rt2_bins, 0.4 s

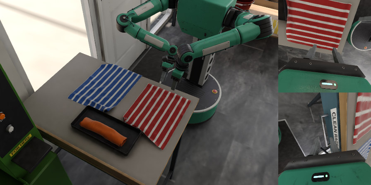R 498 -22 765, 57 6 -82, 82 8 57, 36. L 686 159 990, 10 -8 -99, -99 -12 -9, 56. Base. Camera 1532 536 1941, -54 -39 -75, -59 81 0

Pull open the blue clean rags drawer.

0 134 129 119 126 127 130 179 128 128 128 128 128 128 125 128 128 128
